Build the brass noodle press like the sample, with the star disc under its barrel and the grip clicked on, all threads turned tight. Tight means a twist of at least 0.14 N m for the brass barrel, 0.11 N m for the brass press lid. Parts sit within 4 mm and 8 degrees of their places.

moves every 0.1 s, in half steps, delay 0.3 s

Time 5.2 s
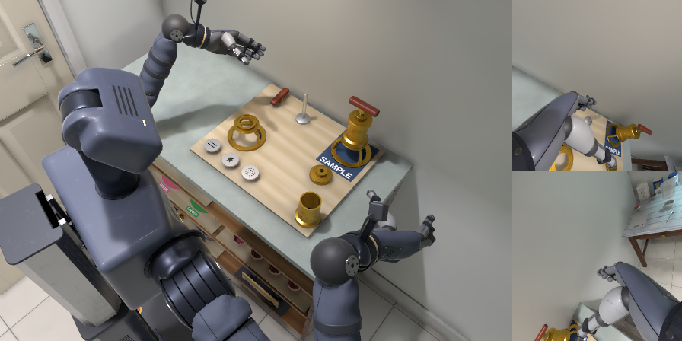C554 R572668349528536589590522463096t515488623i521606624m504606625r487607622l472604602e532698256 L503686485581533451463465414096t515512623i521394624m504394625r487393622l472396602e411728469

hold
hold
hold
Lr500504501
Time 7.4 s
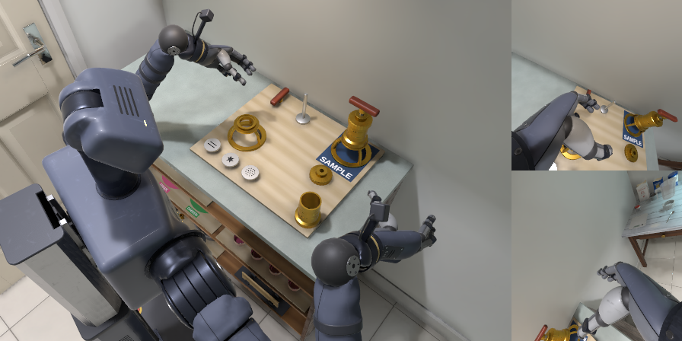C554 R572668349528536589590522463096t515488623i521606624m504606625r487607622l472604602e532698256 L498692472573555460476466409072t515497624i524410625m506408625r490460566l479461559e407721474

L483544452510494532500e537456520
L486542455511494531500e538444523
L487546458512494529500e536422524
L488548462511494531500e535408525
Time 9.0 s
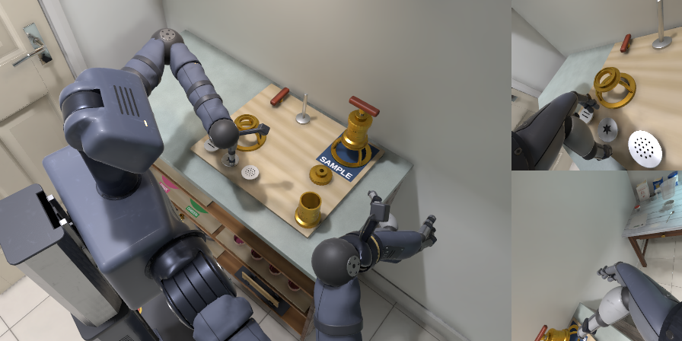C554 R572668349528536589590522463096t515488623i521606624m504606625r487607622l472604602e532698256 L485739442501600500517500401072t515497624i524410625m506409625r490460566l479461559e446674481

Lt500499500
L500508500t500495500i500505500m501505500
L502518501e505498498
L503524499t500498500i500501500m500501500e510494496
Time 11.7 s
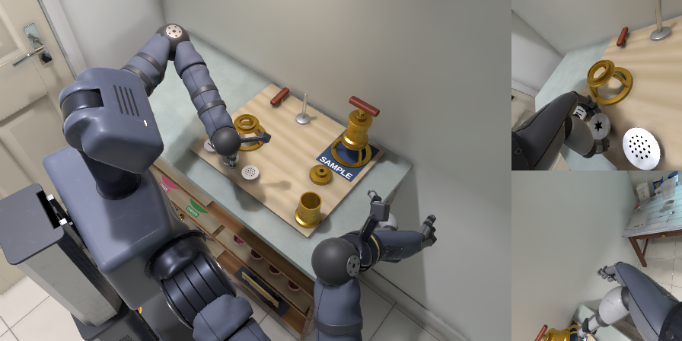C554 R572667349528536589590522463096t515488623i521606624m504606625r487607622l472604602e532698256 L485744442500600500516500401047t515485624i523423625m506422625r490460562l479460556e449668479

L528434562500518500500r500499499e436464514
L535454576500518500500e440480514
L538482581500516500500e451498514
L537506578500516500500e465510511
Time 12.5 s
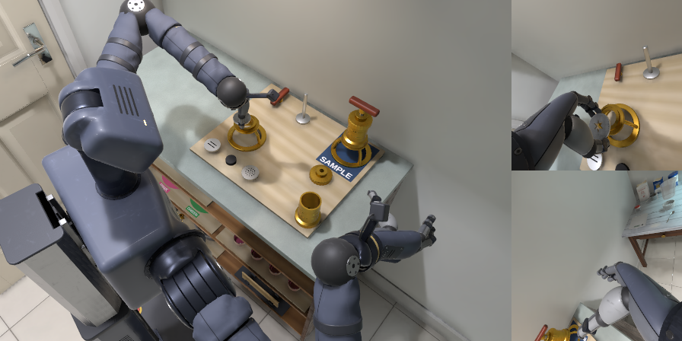C554 R572668349528536589590522463096t515488623i521606624m504606625r487607622l472604602e532698256 L495723464500600499495499400047t515485624i524424625m506422625r490459559l479459554e430653483

L500502500
hold
hold
L501504498
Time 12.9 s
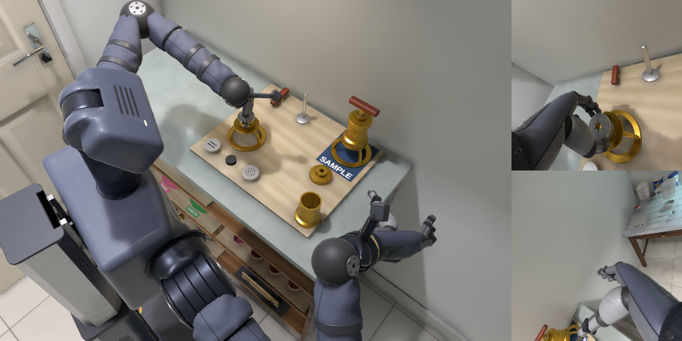C554 R572668349528536589590522463096t515488623i521606624m504606625r487607622l472604602e532698256 L497728469500600500492500400047t515485624i524424625m506422625r490459559l479459554e430656483

L499510497
L499512497
L501512498
L501510498
L500504500
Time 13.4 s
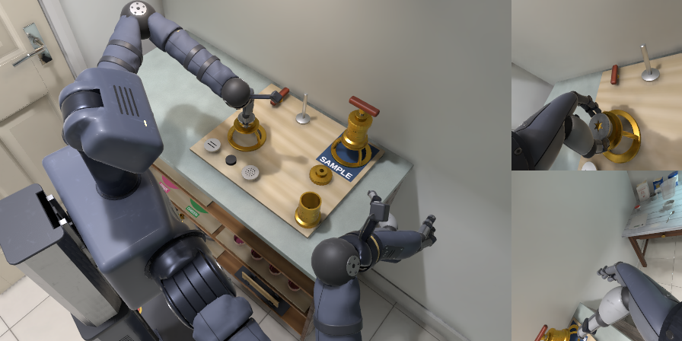C554 R572668349528536589590522463096t515488623i521606624m504606625r487607622l472604602e532698256 L497729468500600500492500400047t515485624i524424625m506422625r490459559l479459554e430656483

hold
hold
Lt500496500i500502500m500502500
L500498500t500499500i500501500m500501500
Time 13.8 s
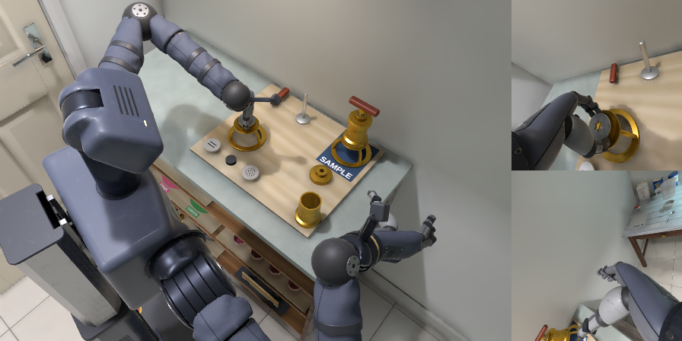C554 R572668349528536589590522463096t515488623i521606624m504606625r487607622l472604602e532698256 L498731468500600500492500400047t515485624i524424625m506423625r490459559l479459554e431657484

Lt500501500i500499500m500499500
Lt500502500i500497500m500498500
Lt500503500i500496500m500496500
Lt500505500i500494500m500495500r500500501l500500501
Lt500503500i500495500m500495500r500500502
Lm500497500r500500503l500501502
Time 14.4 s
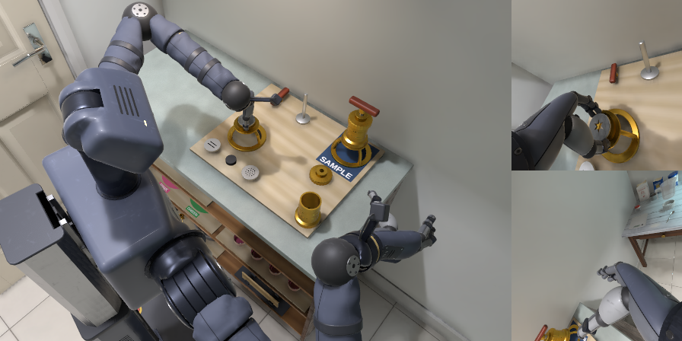C554 R572668349528536589590522463096t515488623i521606624m504606625r487607622l472604602e532698256 L498731468500600500492500400050t515487624i524422625m506421625r490459559l479459554e431657484

L500494500t500505500i500494500m500495500r499499503
L500482500t500510500i500489500m500490500r500500502l500500502
L504470491r500500502l500500502
L515464469m500494500
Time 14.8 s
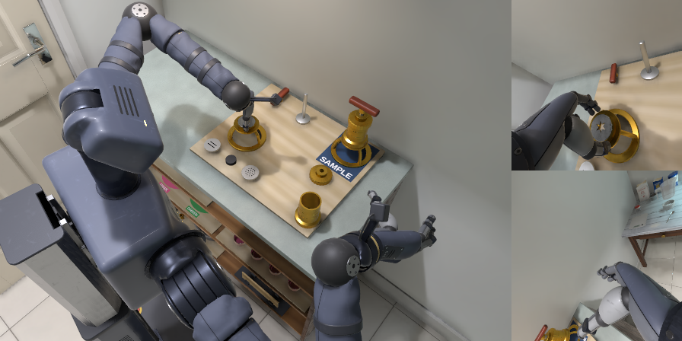C554 R572668349528536589590522463096t515488623i521606624m504606625r487607622l472604602e532698256 L498731468500600500492500400060t515491624i524416625m506416625r490459561l478459555e431657484

L530466445t500502500r500500502l500500502e547474481
L544472427r500501501e571474469
L551476415r500501501e583480463
L551482411r500501501l501501501e585486458
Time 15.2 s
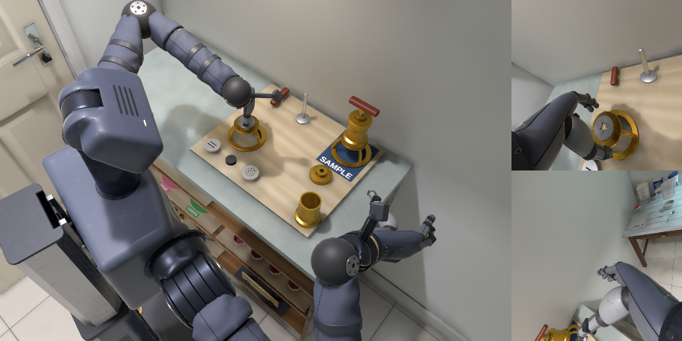C554 R572667350528536589590522463096t515488623i521606624m504606625r487607622l472604602e532698256 L499726465500600500492500400079t515500624i524406625m507406625r490459564l478460557e432655483

L551488411e586490449
L551490411e582492445
L551492411e576474432
L551494411e573474424
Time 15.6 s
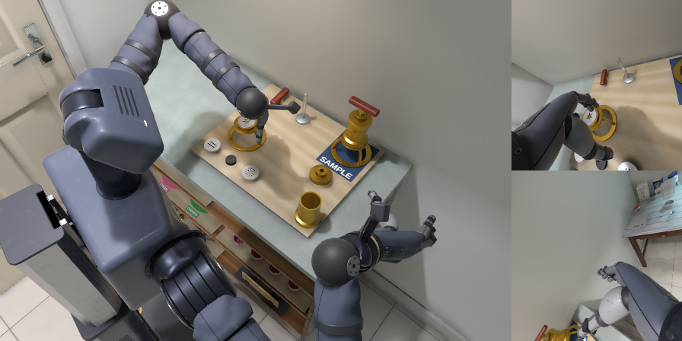C554 R572668349528536589590522463096t515488623i521606624m504606625r487607622l472604602e532698256 L507721451500600500492500400081t515501624i524406625m507405625r490459565l478460559e449650475

L551496411e568488426
L549500410498502499500e565504428
L551502411e562522430
L551504411e561550437
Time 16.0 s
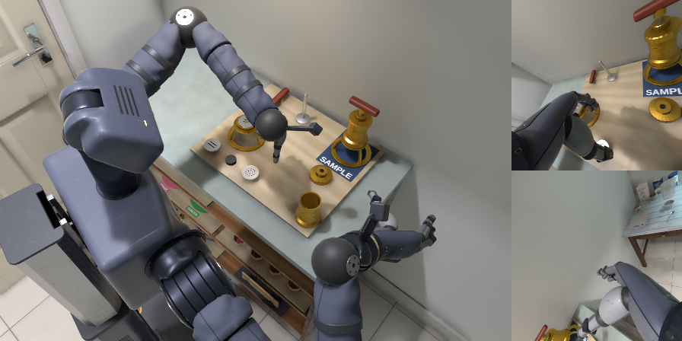C554 R572668349528536589590522463096t515488623i521606624m504606625r487607622l472604602e532698256 L520719429500600500492500400081t515501624i524406625m507405625r490460566l479461559e467646460

L550508412e559566438
L547514418e551554430
L541520428e537544437
L527522451e525540456
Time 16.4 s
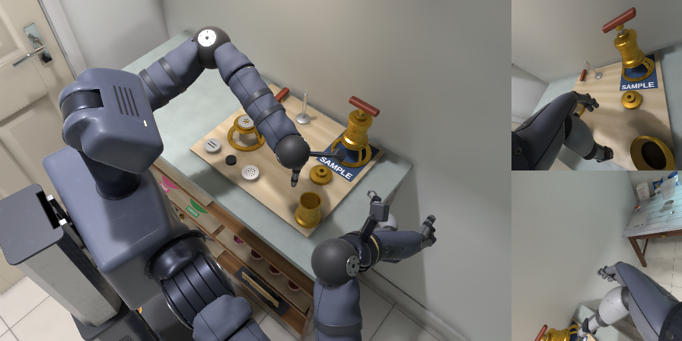C554 R572668349528536589590522463096t515488623i521606624m504606625r487607622l472604602e532698256 L531719410500600500491500400081t515501624i524406625m507405625r490460566l479461559e481651445

L513522473e515532476
L506512492
hold
hold
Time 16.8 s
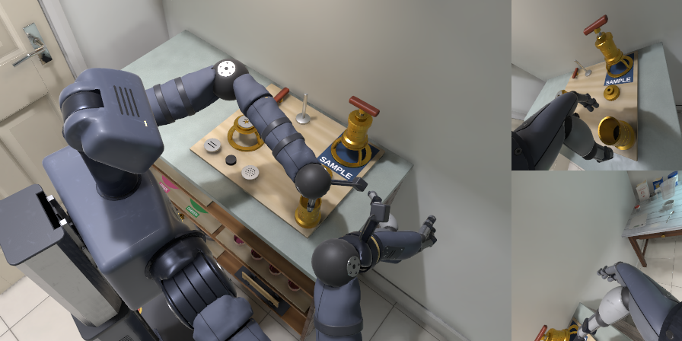C554 R572668349528536589590522463096t515488623i521606624m504606625r487607622l472604602e532698256 L539723394499600500491500400081t515501624i524406625m507405625r490460566l479461559e489662432

L498500499
L500506500t500495500i500505500m500505500
L499520502
L499530502t500498500i500502500m500501500
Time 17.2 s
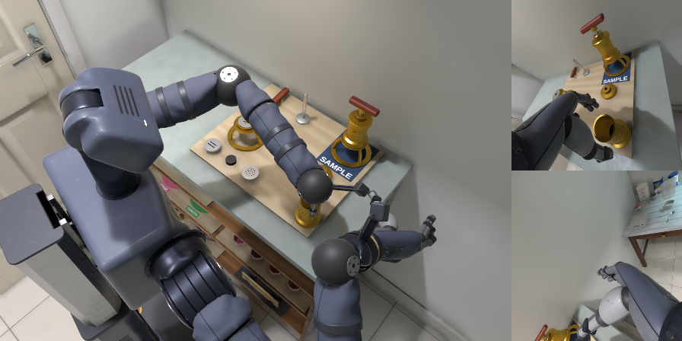C554 R572668349528536589590522463096t515488623i521606624m504606625r487607622l472604602e532698256 L540724393500600500491500400081t515501624i524406625m507405625r490460566l479461559e490664431

L499532502t500489501i499506501m500505500r500500498l500500499e504534502
L500528500t500497500i500502500m500502500r499500500l500501500e504540502
L500522500501498498500t500492500i500505500m500505500r500500499l500500499
L498514499t500504499i500498499m500499500r500500501l500500501
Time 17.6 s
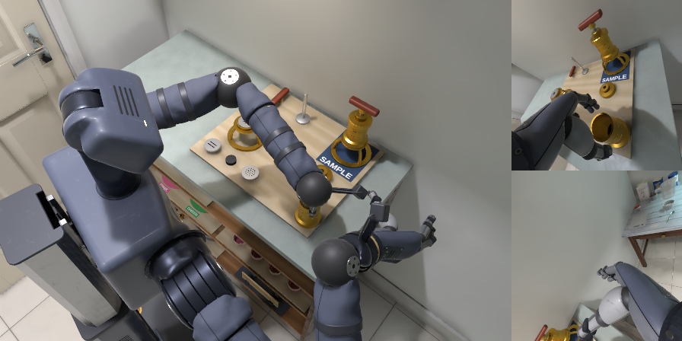C554 R572668349528536589590522463096t515488623i521606624m504606625r487607622l472604602e532698256 L540728393500600500491500400072t515497624i524410625m507409625r490460566l479461559e490666431

L498506499i500497500
Lt500505500i500497500
hold
hold
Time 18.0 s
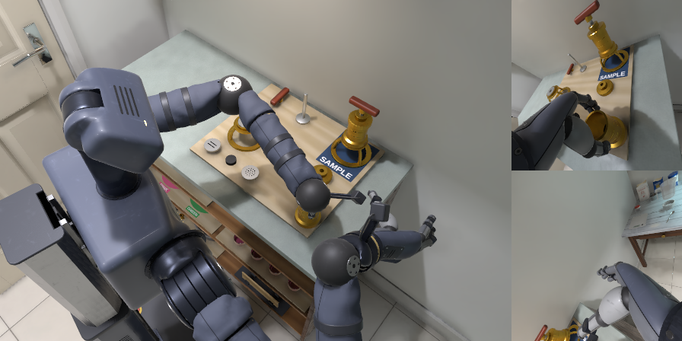C554 R572668349528536589590522463096t515488623i521606624m504606625r487607622l472604602e532698256 L540733393501600500492500400062t515491625i524414625m506413625r490460565l479461559e491672431

Lt500492500i500507500m500507500
Lt500488500i500512500m500512500
Lt500489500i500512500m500512500
Lt501500500i500501500m500501500
Lt501489499i499503500m500504499r500500499l500500498
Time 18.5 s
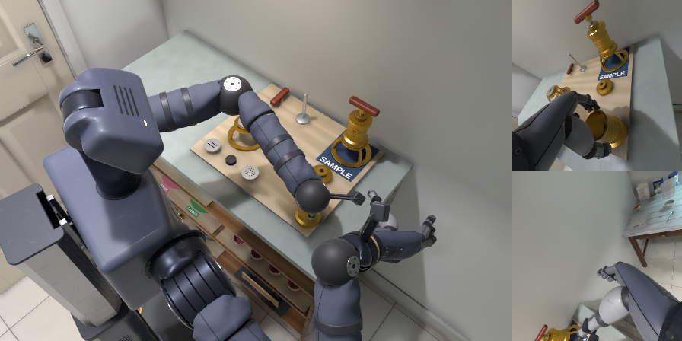C554 R572668349528536589590522463096t515488623i521606624m504606625r487607622l472604602e532698256 L540733393501600500492500400061t515491625i524415625m506415625r490460566l478461560e491672431

Lt502475496i499509499m499510497r500500497l501500497
Lt502466492i499515498m499515496
L499500502m500515496r500500497l501499497
Lt502466491i498519497m500519495r500500497
L499496502r500500497l500500498
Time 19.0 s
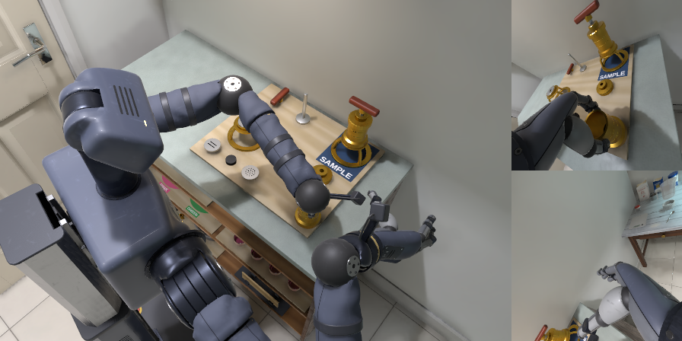C554 R572668349528536589590522463096t515488623i521606624m504606625r487607622l472604602e532698256 L540733393501600500492500400051t515486625i524420625m506419625r490460565l479461558e491672431

L499490502r500500497l500500498
L499476502500498500500l500500498
L494460508500490500500r500499497l500499498
L485444526500480500500
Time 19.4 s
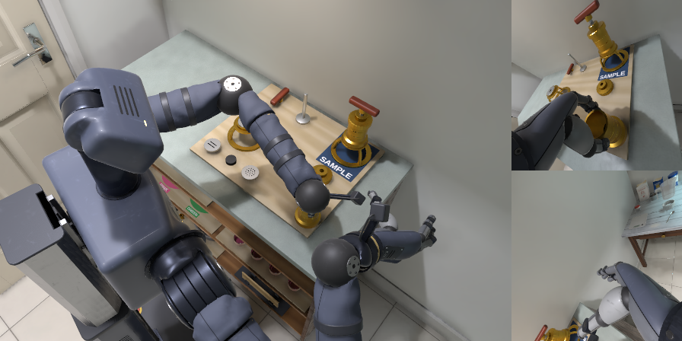C554 R572668349528536589590522463096t515488623i521606624m504606625r487607622l472604602e532698256 L540733393501600500492500400050t515485625i524421626m506420625r490460561l479460555e491672431

L473442545500472500500t502467492i498517497m500517496l500499498e485460531
L465446563500466500500t502468492r500499499e476444542
L458456574500464500500i498516497l500499499e468442550
L455462577500464500500t501469492m500516495r499499499e462446554
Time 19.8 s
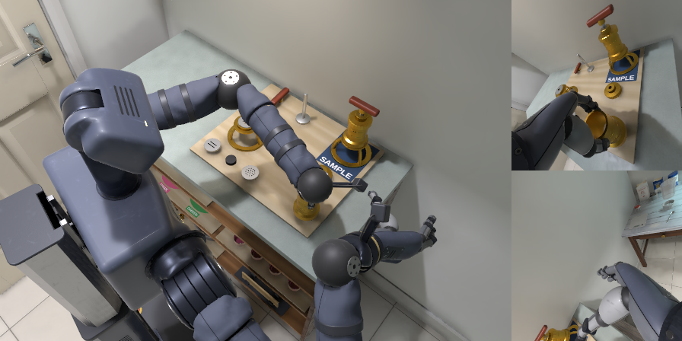C554 R572668349528536589590522463096t515488623i521606624m504606625r487607622l472604602e532698256 L538724397501600500502500400050t515486625i524421626m506420625r490459558l478459552e490669433

L454468578499464502500t501470493m500516496r499499499e458442549
L454472578499464502500e453430541
L453474580500464500500e447422532
L451476579500462500500e446424525
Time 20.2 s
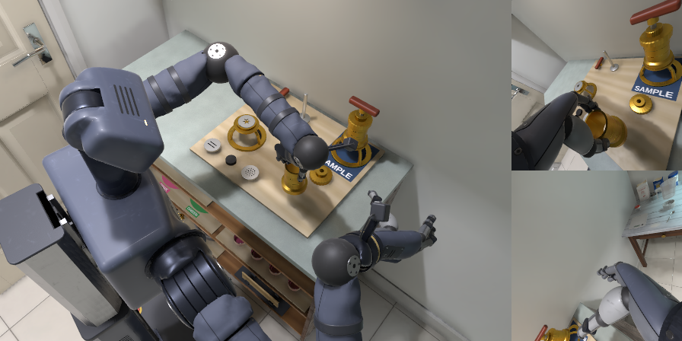C554 R572668349528536589590522463096t515488623i521606624m504606625r487607622l472604602e532698256 L529716412501600500528500404050t515486625i524421625m506420625r490458557l478458551e483657443

L451478579499462502500e447430519
L453482580499464502500e448452526
L454484583500464500500e450476537
L453488582502464501500e449476533
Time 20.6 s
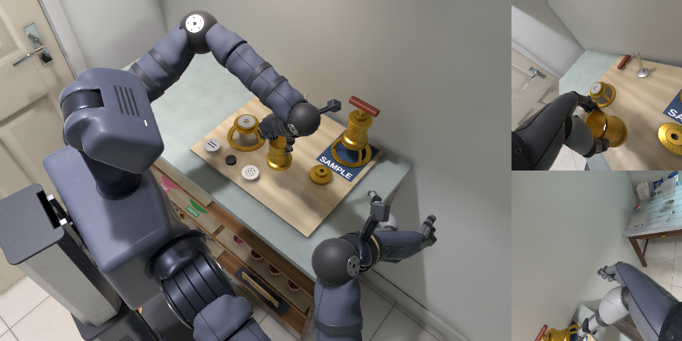C554 R572668349528536589590522463096t515488623i521606624m504606625r487607622l472604602e532698256 L519711430501600500553499415050t515486625i524421625m506420626r490458556l478458551e472642451

L453488582502464501500e450476527
L453492580500464500500e451492534
L454496578500464500500e453504539
L456502573499468502500e459508535
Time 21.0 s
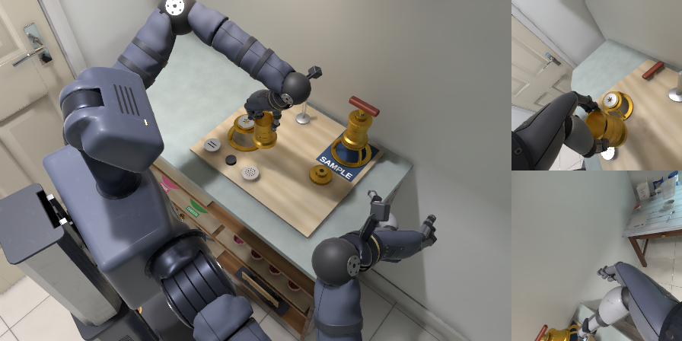C554 R572668350528536589590522463096t515488623i521606624m504606625r487607622l472604602e532698256 L509709447501600500574500432050t515486625i524421625m506420626r490458556l478458551e461634458

L464508561500474500500e467510527
L476514542502484501500
L486514522502492501500
L494506508
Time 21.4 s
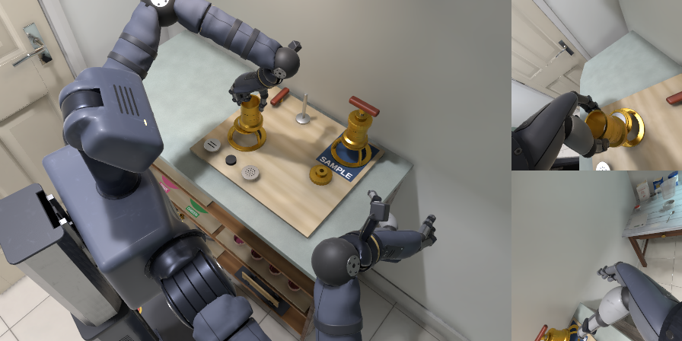C554 R572668350528536589590522463096t515488623i521606624m504606625r487607622l472604602e532698256 L500710464500600499588499453050t515486625i524421625m506420626r490458556l478458551e451634466

L497500501
hold
hold
hold
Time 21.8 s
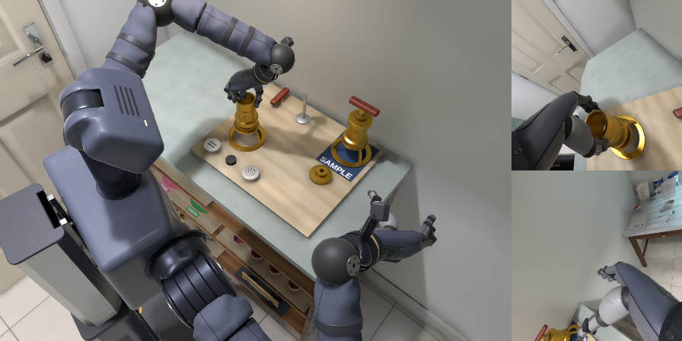C554 R572668350528536589590522463096t515488623i521606624m504606625r487607622l472604602e532698256 L497712468500600500591500458050t515486625i524421625m506420626r490458556l478458551e448636469

hold
L499494497
hold
hold
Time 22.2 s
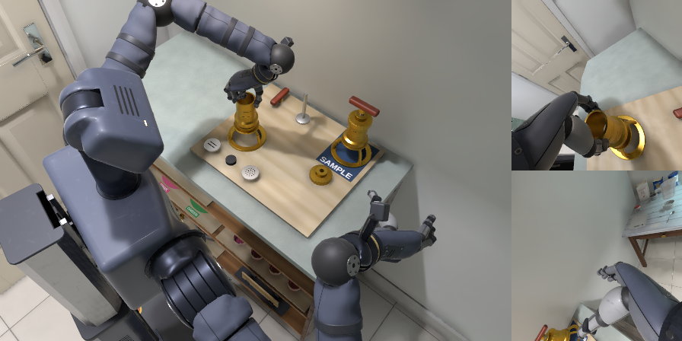C554 R572668350528536589590522463096t515488623i521606624m504606625r487607622l472604602e532698256 L497713468500600500591500458050t515486625i524421625m506420626r490458556l478458551e448636469

hold
L500504500
L500510500
L500512500
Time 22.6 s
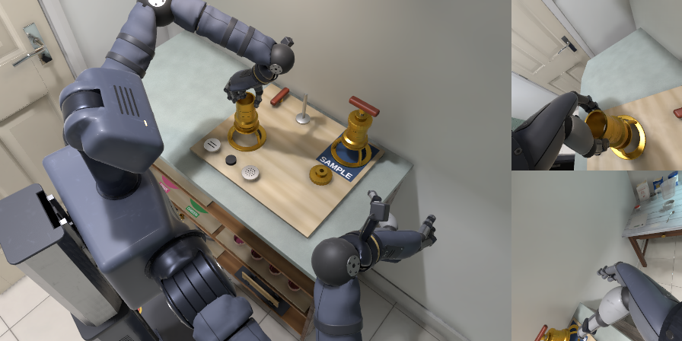C554 R572668349528536589590522463096t515488623i521606624m504606625r487607622l472604602e532698256 L497712468500600500591500458050t515486625i524421625m506420626r490458556l478458551e448636469

L500512500
L498510499
L498508499
L499504497
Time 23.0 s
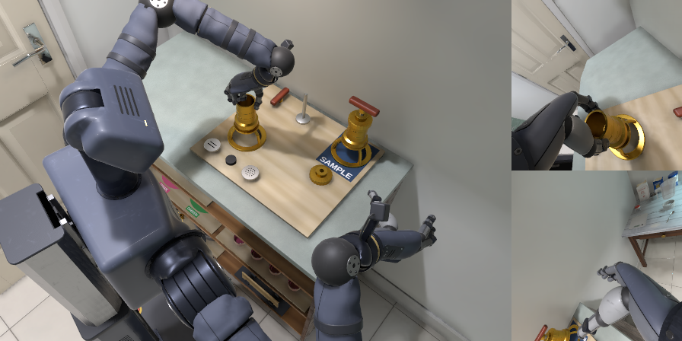C554 R572668350528536589590522463096t515488623i521606624m504606625r487607622l472604602e532698256 L497715468500600500591500458050t515486625i524421625m506420626r490458556l478458551e448637469

hold
hold
L500502500499520502500t501474494i498514498m501514496r500499499
L500502500499542502500t500478496i499511498m501512497
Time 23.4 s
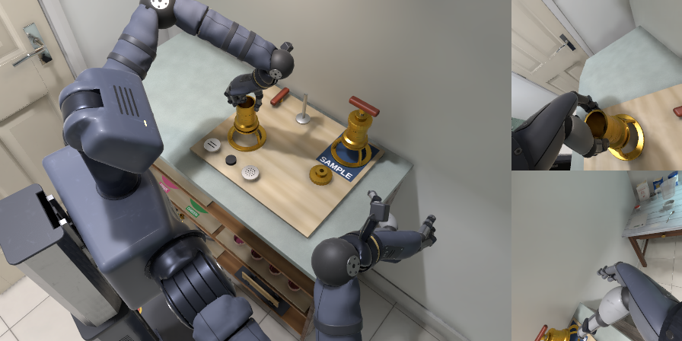C554 R572668349528536589590522463096t515488623i521606624m504606625r487607622l472604602e532698256 L497716468500600500591500458050t515486625i524421625m506420626r490458556l478458551e449638469

L498502499500570500500t500482497i499509499m501510498e477484503
L498502499498590499500t500483497m501509498
L498502499500602500500i498508499
L500502500500604500500t500481497i498509499m500510498e435508531
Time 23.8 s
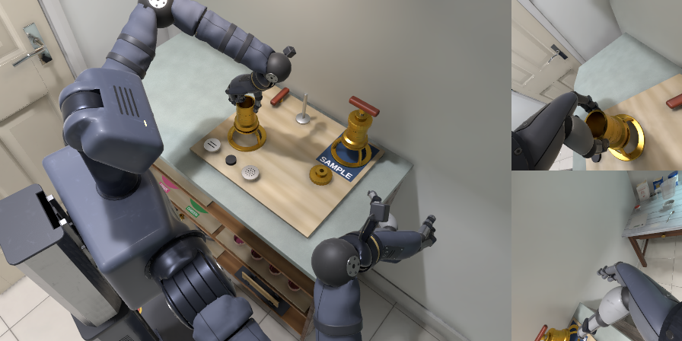C554 R572668349528536589590522463096t515488623i521606624m504606625r487607622l472604602e532698256 L497716468500600500580500440050t514486624i524421625m506420625r490457556l478458551e448638469

L498502499500604500500t501477496i498511498m500511497e421532545
L498502499498602499500t501475495i499512498m500512497
L497502501498602499500t501474495
L498502499500602500500e393562538
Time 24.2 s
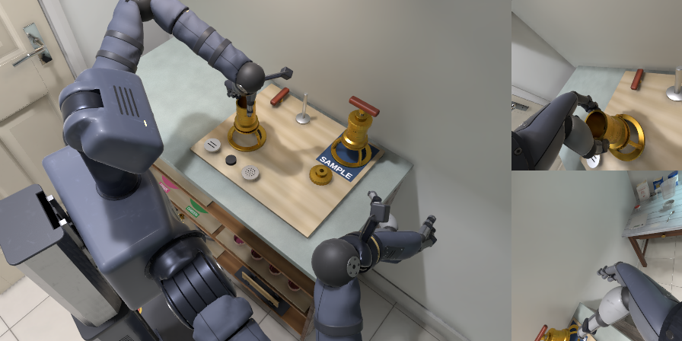C554 R572668349528536589590522463096t515488623i521606624m504606625r487607622l472604602e532698256 L497716468500600500518500402051t514487624i523421625m507420625r490457556l478458551e437636473

L499502502500602500500t501475495
L499502502498602499500
L499500502499596497500e412540504
L498500504499590497500
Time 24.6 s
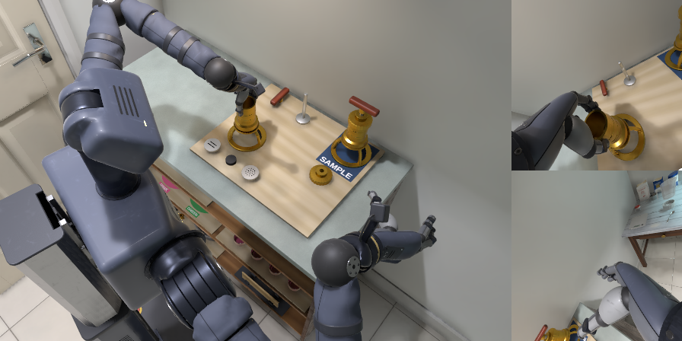C554 R572668349528536589590522463096t515488623i521606624m504606625r487607622l472604602e532698256 L497717468499600500445500416050t514486624i524421625m507420625r490457556l478458551e417645482

L498500504498584499500
L501500503498578499500
L501500503498574499500t501476496
L500500504498574499500e505542509
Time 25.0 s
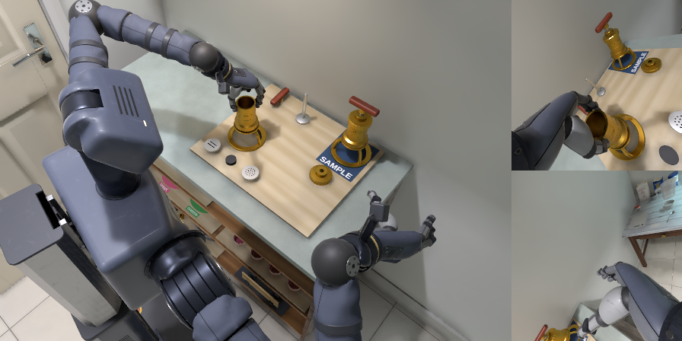C554 R572668349528536589590522463096t515488623i521606624m504606625r487607622l472604602e532698256 L497717468500600500407500464050t515486624i524421625m507421625r490457556l478458551e398655484

L501500503500576500500e514552512
L500500504498582499500t500477496i498511499m500511498e530546512
L501500503497592501500
L501500503497600501500
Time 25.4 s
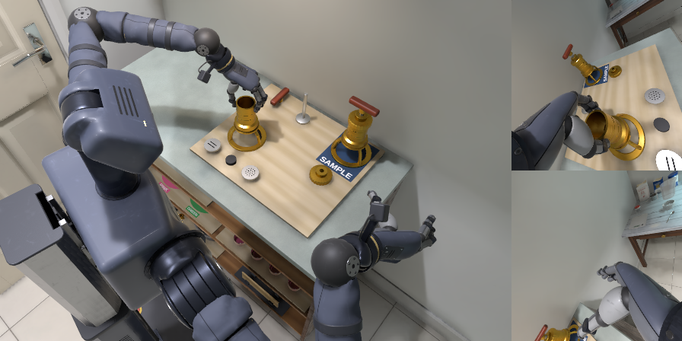C554 R572667349528536589590522463096t515488623i521606624m504606625r487607622l472604602e532698256 L497717468500600501404500527050t516487624i524421625m507421625r490457556l478458551e395661485

L503500503499602502500
L504500502499604502500
L502500501499604502500e599502496
L502500501497598501500
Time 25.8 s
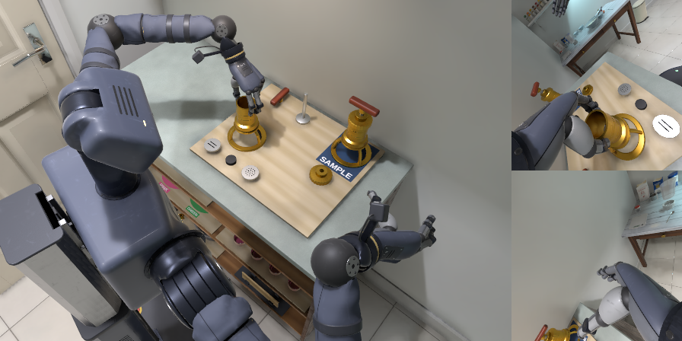C554 R572667349528536589590522463096t515488623i521606624m504606625r487607622l472604602e532698256 L497717468500600501443500582050t516486624i524421625m507420625r490457556l478458551e405668487

L502500501499578502500e576492489
L503500499499554502500e550484489
L503500499499528502500
hold
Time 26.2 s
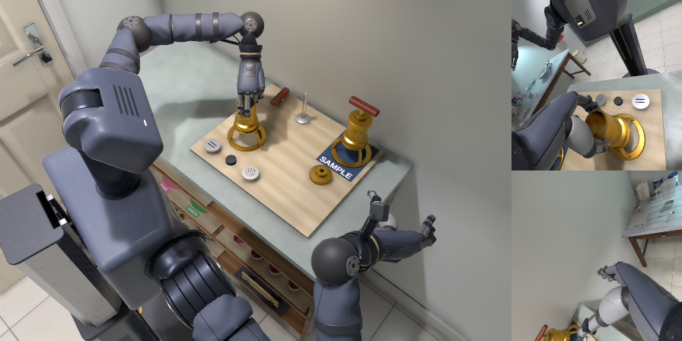C554 R572668349528536589590522463096t515488623i521606624m504606625r487607622l472604602e532698256 L497717468501600500504500600050t516486624i524421625m507420625r490457556l478458551e424669487

hold
hold
L503502499500498500500t499485498i499508499m500508498
L503502499500494500500t500497500i500502500m500502500
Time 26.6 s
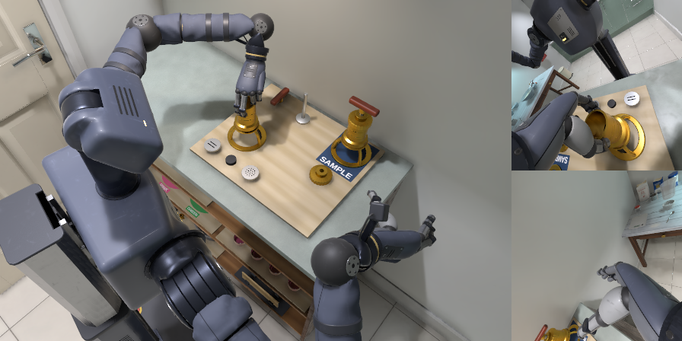C554 R572667349528536589590522463096t515488623i521606624m504606625r487607622l472604602e532698256 L497717468500600500529500596050t516486624i524421625m507420625r490457556l478458551e431667485

L503502499500480500500t500501500i500499500m500499500
L502502501500462500500t500502500i500497500m500498500
L502502501499436502500t500503500i499496500m500496500
L500500500499412502500t500505500i499495500m500495500r500501501l500500501e418498509
L498500499500398500500r500502504l501502503
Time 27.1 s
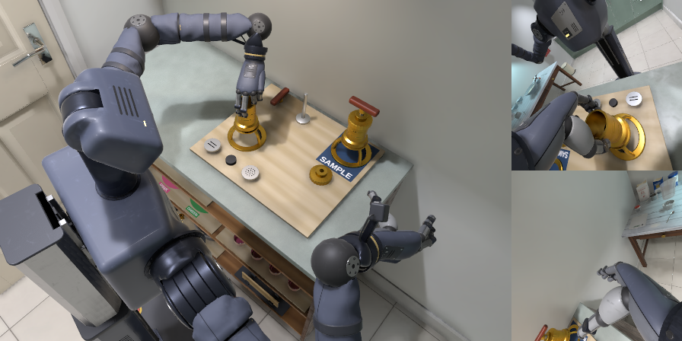C554 R572667349528536589590522463096t515488623i521606624m504606625r487607622l472604602e532698256 L497717468501600500520500598054t516488624i525419626m507419625r490457556l478458551e429667486

L496498498500396500500t499502500l500501503
L498498499498396499500r500501506l501502505e411490495
L500498500499398497500r500501505l500500503
L500500500501406498500r500500504l500500503
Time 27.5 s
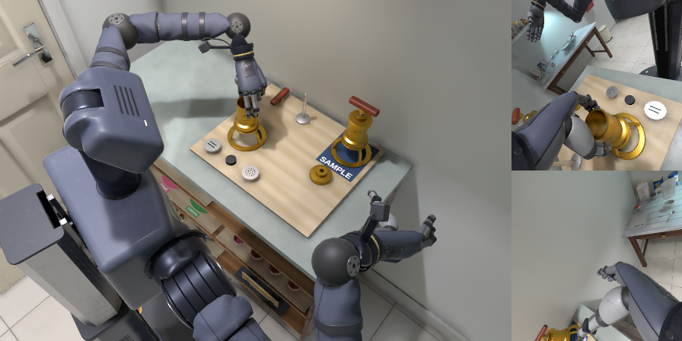C554 R572667349528536589590522463096t515488623i521606624m504606625r487607622l472604602e532698256 L497717468500600501457499590064t516493624i524414626m507414625r490459558l478459553e415667487

L501500498498414499500r500500502l500500502
L501498498498418499500r500500502
L500500500500418500500l501500501
L500500500500418500500l501500501
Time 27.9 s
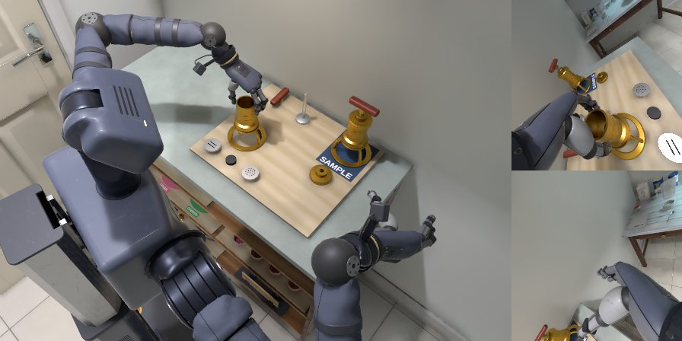C554 R572668349528536589590522463096t515488623i521606624m504606625r487607622l472604602e532698256 L497717468500600501408500539064t515493624i524414626m507414625r490460564l478460557e398666486

L500500500500416500500r500500501
L502500501500412500500l500501501
L502498501500406500500
L502500501500402500500e584468503
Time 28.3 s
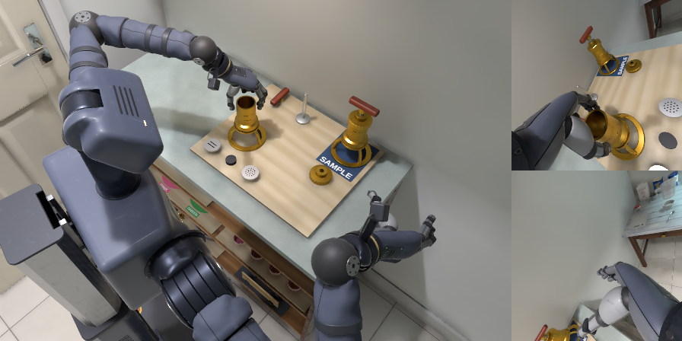C554 R572668349528536589590522463096t515488623i521606624m504606625r487607622l472604602e532698256 L497717468500600500402500481064t515493624i524414626m507414625r490460566l479460559e395664485

L502500501500398500500
L502500501500396500500
L500500500499396502500e611474484
L500500500499396502500e606468475
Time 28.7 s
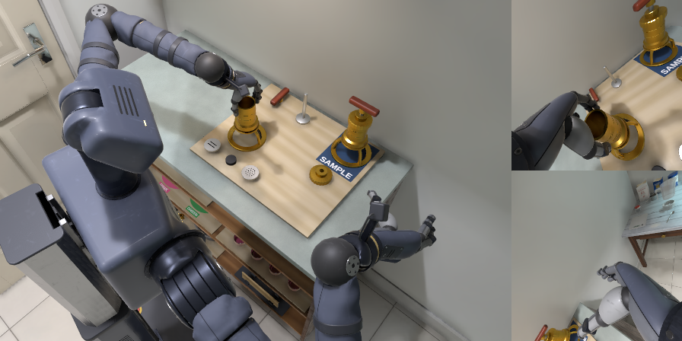C554 R572667349528536589590522463096t515488623i521606624m504606625r487607622l472604602e532698256 L497717468501600500437500423064t515493624i524414626m507414625r490460566l478461560e407660486

L500500500501396503500e596454467
L500502500498396504500e587446458
L500498500499396502500e575450456
L500498500499396502500e561460458
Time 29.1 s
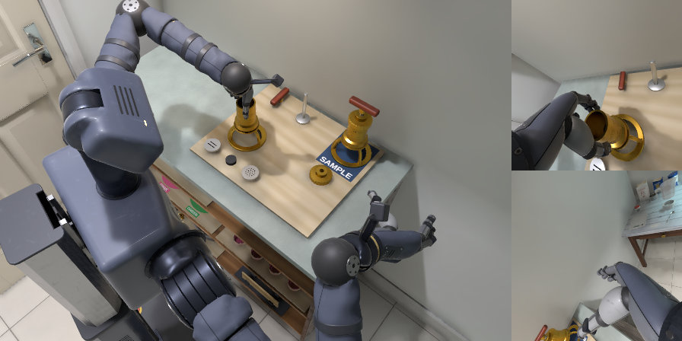C554 R572668349528536589590522463096t515488623i521606624m504606625r487607622l472604602e532698256 L497717468501600500508500400064t515493624i524414626m507414625r490460566l478461560e428654483

L501498498500414500500
L499498497500440500500e525488482
L496498498500468500500
L500498500500488500500
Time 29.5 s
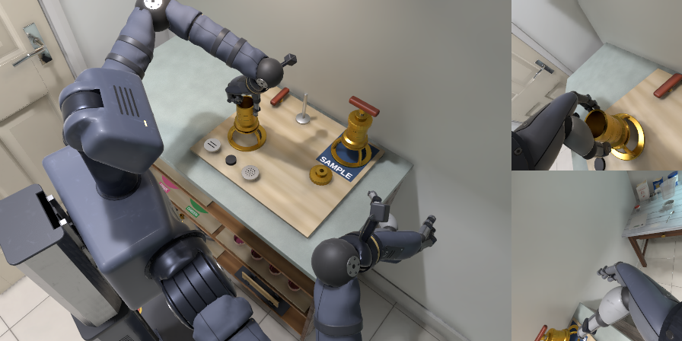C554 R572668349528536589590522463096t515488623i521606624m504606625r487607622l472604602e532698256 L497717468500600500574500433064t515493624i524414626m507414625r490460566l478461560e444644475

hold
L500500500
hold
L500500500500500500500
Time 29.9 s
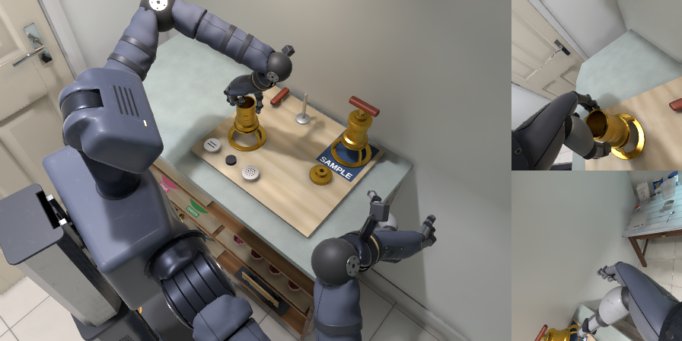C554 R572667349528536589590522463096t515488623i521606624m504606625r487607622l472604602e532698256 L497717468500600500587500450064t515493624i524414626m507414625r490460566l478461560e447642472

Lt500495500i500504500m500505500
L500500500500502500500t500499500i500502500m500503500
L500500500500508500500t500489500i500505500m499505499r500500499l501500499
L498500499500524500500t500497500m500504500r500500499l501500500
L497500501500546500500t500496500i500505500m500501500r501500500e484486502
